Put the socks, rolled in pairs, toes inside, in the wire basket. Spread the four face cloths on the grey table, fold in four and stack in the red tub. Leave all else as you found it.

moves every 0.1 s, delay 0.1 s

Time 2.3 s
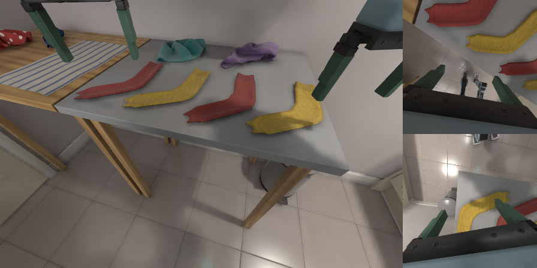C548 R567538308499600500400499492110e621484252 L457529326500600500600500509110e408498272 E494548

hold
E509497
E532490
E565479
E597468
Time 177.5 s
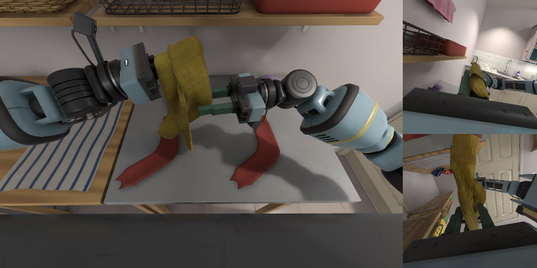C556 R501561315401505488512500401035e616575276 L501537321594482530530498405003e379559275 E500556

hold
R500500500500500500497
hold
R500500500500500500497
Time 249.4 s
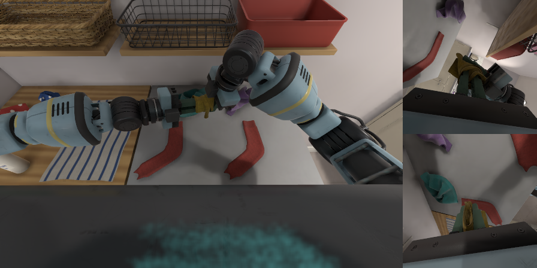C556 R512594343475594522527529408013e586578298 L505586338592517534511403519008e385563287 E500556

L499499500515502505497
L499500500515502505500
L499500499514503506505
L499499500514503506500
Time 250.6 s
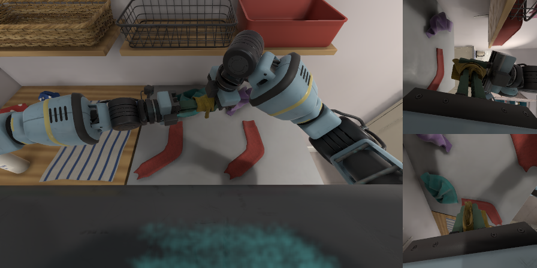C556 R512594343475594522527529408013e586578298 L504586337592517534526406478008e384561287 E500556

L497500499505501502500
L497500498506501502500
L496499498507501502500
L495499498506501502500
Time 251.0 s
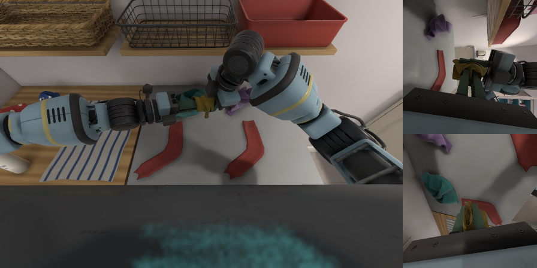C556 R512594343475594522527529408013e586578298 L503586337592517534528408471008e384561286 E500556

L495498498506501503500
L495499498506502503500
L494499498506502502500
L493499498507501502500
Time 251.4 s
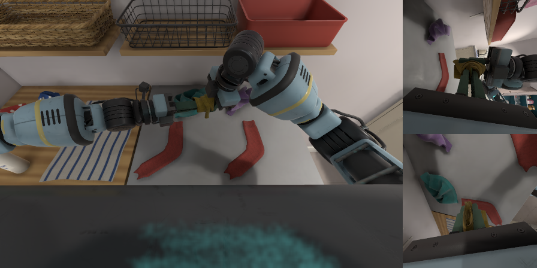C556 R512594343475594522527529408013e586578298 L501585336592518534531413462008e382559285 E500556

L492499497506501502500
L492499497506501502500
L492498497506501503500
L492498496505501502500
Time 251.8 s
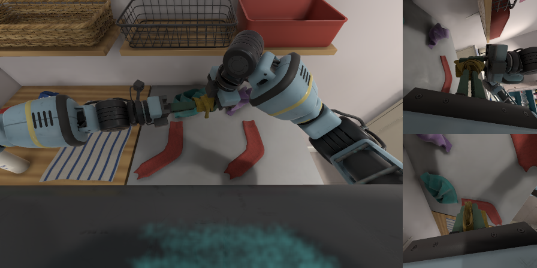C556 R512594343475594522527529408013e586578298 L497585335592517534532418453008e379558283 E500556

L491498496505501501500
L491499497
L492498497
L494499497
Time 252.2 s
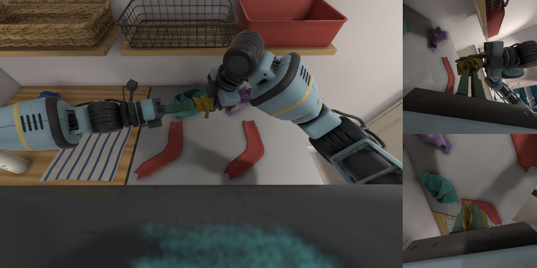C556 R512594343475594522527529408013e586579298 L493584334592517534534422448008e376556280 E500556

L495499498
hold
L499500500
hold
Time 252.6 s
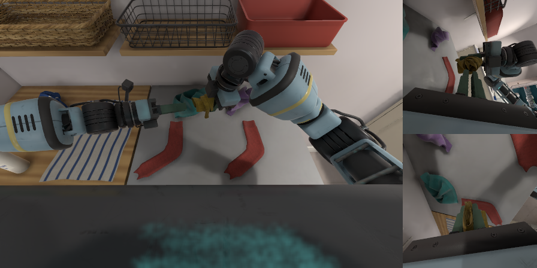C556 R512594343475594522527529408013e586579298 L491583333592517534534422448008e375554279 E500556

hold
B500502500
B500507500
B500514500
B500520500
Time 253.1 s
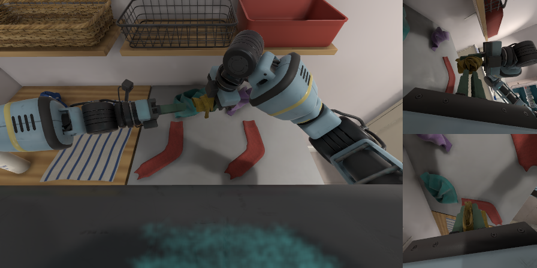C556 R512594343474594522527529408013e585578298 L491583333592517534534422448008e374554278 E500556

L498500500500500500500 B500526500
B500530500
B500532501
B500532501
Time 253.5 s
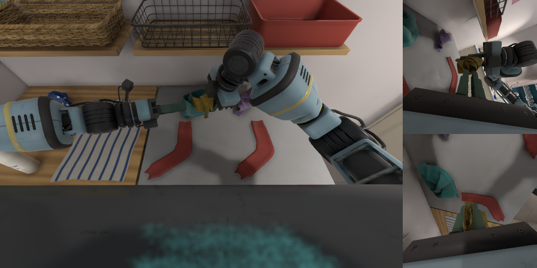C556 R512594343475594522527529408013e585578298 L491583333592517534534422448008e375554279 E500556

B500531500
L500500500 B500528500
B500523500
B500518500
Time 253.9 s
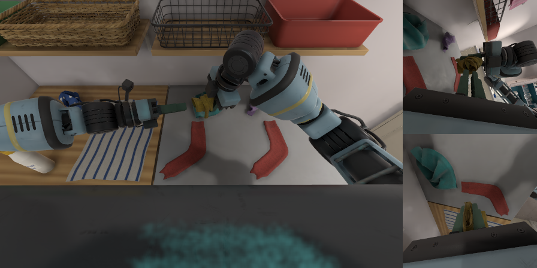C556 R512594343475594522527529408013e586578298 L491583333592517534534422448008e375554279 E500556

B500511500
hold
hold
B500500500
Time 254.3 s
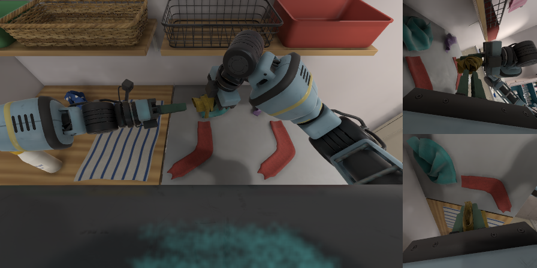C556 R512594343475594522527529408013e586578298 L491583333593517534533422448008e375554279 E500556

hold
hold
E501492
E501469
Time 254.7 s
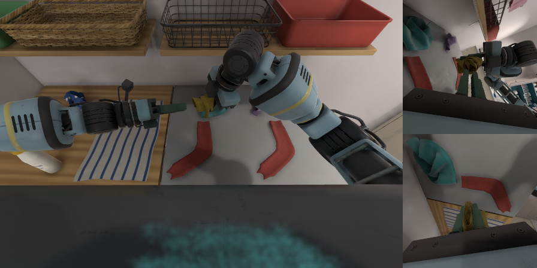C556 R512594343475594522527529408013e586578298 L491583333592517534534422448008e375554279 E500556

E500439
E500418
E500418
E500440
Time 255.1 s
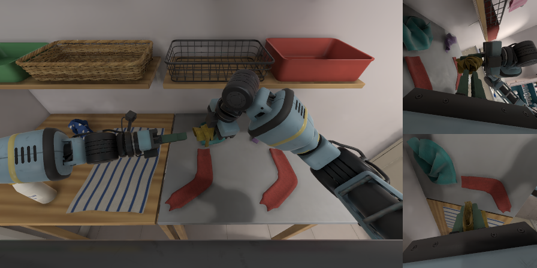C544 R512598340475594522527529408013e586582295 L491587330593517534534422448008e375558276 E500544

hold
hold
hold
hold
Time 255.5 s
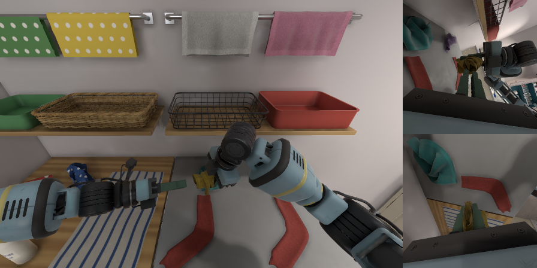C532 R512602338475594522527529408013e586587293 L491591328593517534534422448008e375562274 E500532

hold
hold
R500495500
R500490501
R500482502e501485507
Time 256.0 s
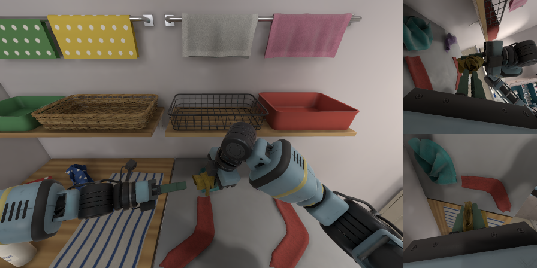C532 R512601338475594523527529408013e586586293 L491592328593517534534422448008e375562274 E500532

R501474502e504474510
R501468503e506465512
R501464503e507459512
R502461504e504460510
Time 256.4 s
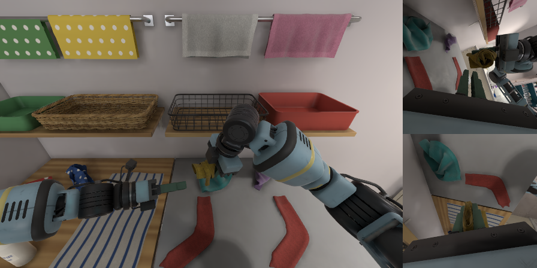C532 R512589339475594523527529408013e587576297 L491592328593517534534422448008e375562274 E500532

R502458505e501461508
R501459505e500461506
R501460506e500461505
R502464507501500500500e499464503
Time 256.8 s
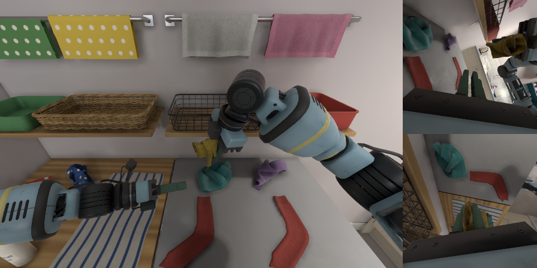C532 R513571341475594522527529408013e588558301 L491592328593517534534422448008e375562274 E500532

R503467509502500499500e497472501
R504464513507502499500
R505463518511503499500
R507463523515504498500
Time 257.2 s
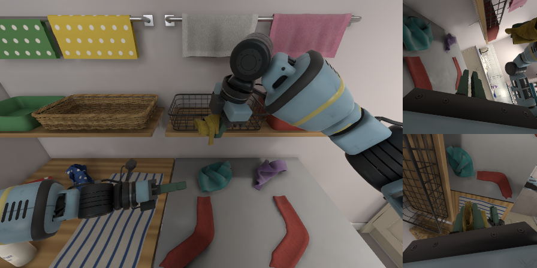C532 R514555346476593529525535410013e587545302 L491592328593517534534422448008e375562274 E500532

R508463527517505498500
R508468529517505498500
R507473529516505498500
R505482529511503499500
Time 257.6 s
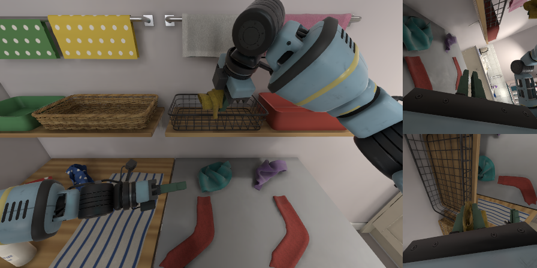C532 R518540358482583552521555419013e586536301 L491592328593517534534422448008e375562274 E500532

R502490530506502499500
R499499532503501500500
R498503535502500500500
R496507537
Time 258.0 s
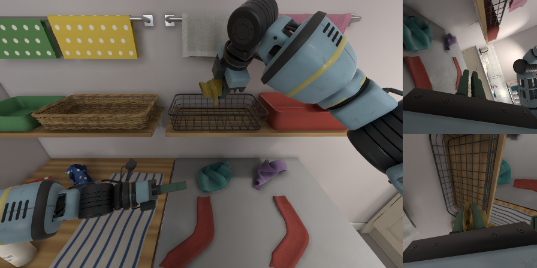C532 R519536372484579559520561423013e582533301 L491592328593517534534422448008e375562274 E500532

R495509538
R494512538
R494513536
R495514530
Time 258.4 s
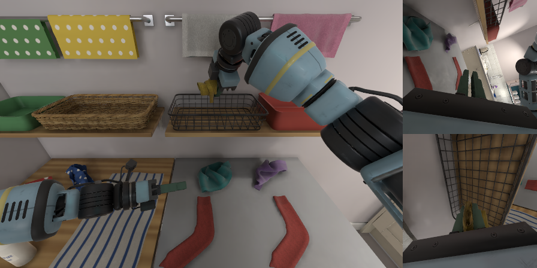C532 R517541389484579559520561423013e571533303 L491592328593517534534422448008e375562274 E500532

R495515524
R495520520
R496525517500500500500
R497524514
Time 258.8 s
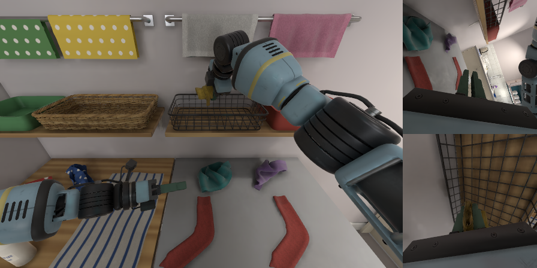C532 R515549399485579560520562424013e558533303 L491592328593517534534422448008e375562274 E500532

R497518509
R498509504
hold
hold
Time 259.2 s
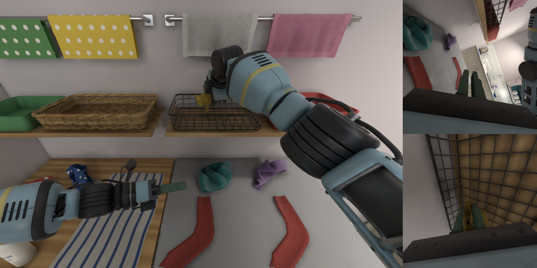C532 R515555402485579559520561424013e553535302 L491592328593517534534422448008e375562274 E500532

hold
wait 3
R500501500
R500503500
R501505500
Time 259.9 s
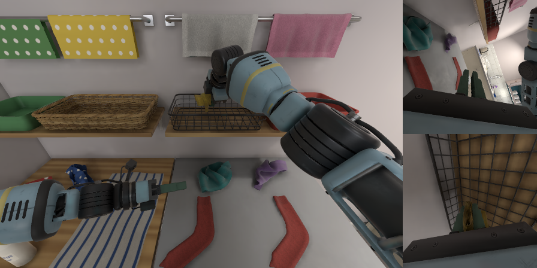C532 R514556402485579560520561424013e553535302 L491592328593517534534422448008e375562274 E500532

R501506500
R500506499
R499506499
R499505500
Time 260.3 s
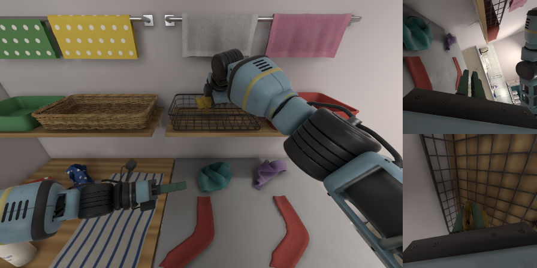C532 R515558402485579560520561424013e555537303 L491592328593517534534422448008e375562274 E500532

R500505500
R500505499
R500506499
R500506499
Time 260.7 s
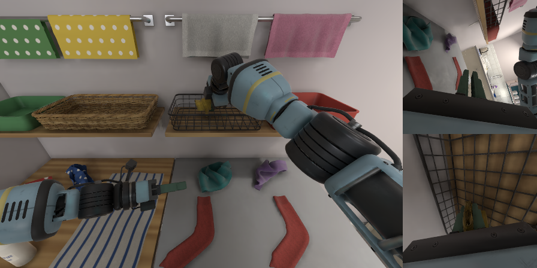C532 R515560402485579560519561424013e557539304 L491592328593517534534422448008e375562274 E500532

R500505500
R500504500
R500504500
R500503500
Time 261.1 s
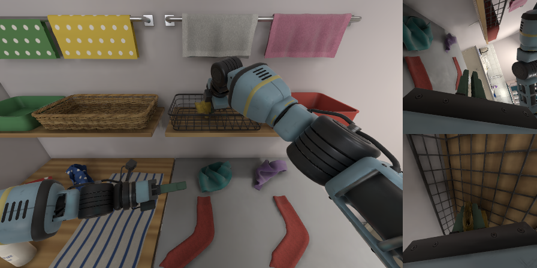C532 R515563402485579559520561424013e558541304 L491592328593517534534422448008e375562274 E500532

hold
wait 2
R500500500500500500510
R500500500501500500506
hold
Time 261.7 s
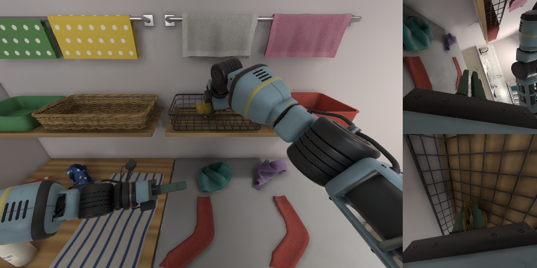C532 R515563402485579559520561423013e558541304 L491592328593517534534422448008e375562274 E500532

hold
R499500501500499500506
R499499501
R499498501500500500506
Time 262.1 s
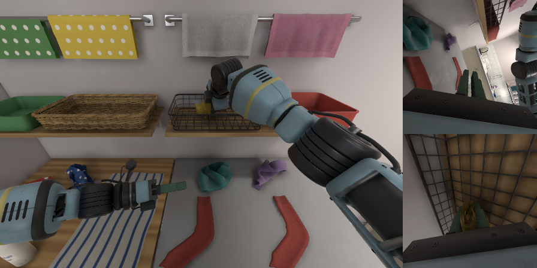C532 R515563402485578560520562424026e559542304 L491592328593517534534422448008e375562274 E500532

R500498502
R500498502500500500506
R499498502
R499498503500500500506
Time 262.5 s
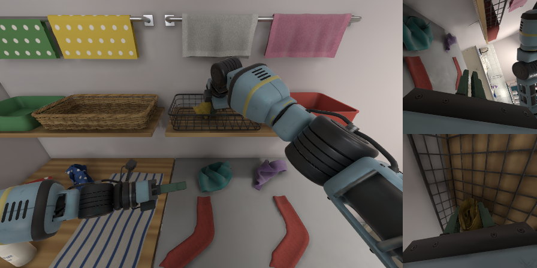C532 R514563403484578560520562424038e557541304 L491592328593517534534422448008e375562274 E500532

R499498502
R499498502500500500506
hold
R499499501
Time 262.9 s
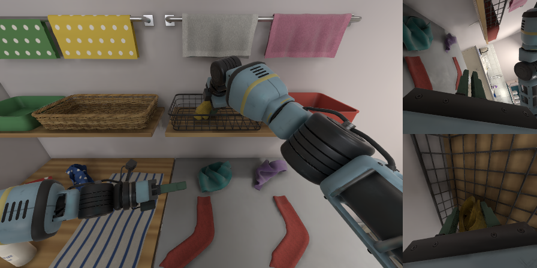C532 R514562404484579560520562424050e554539303 L491592328593517534534422448008e375562274 E500532

hold
hold
hold
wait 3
R501500500
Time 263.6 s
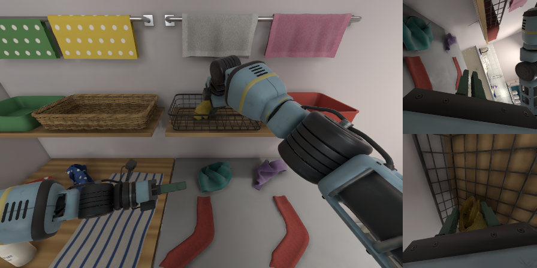C532 R514562404484579560520562424050e553539303 L491592328593517534534422448008e375562274 E500532

R502500499
R503500499
R504501499
R505501498
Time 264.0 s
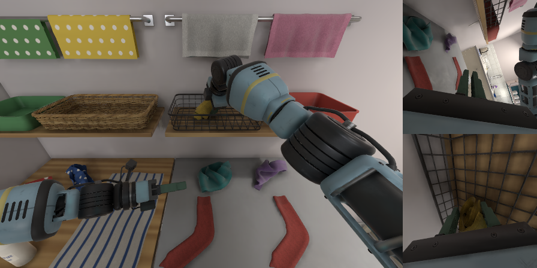C532 R515561404484579560520562424050e555539303 L491592328593517534534422448008e375562274 E500532

R506500498
R506500499500500500503
R506500499
R505500500500500500497
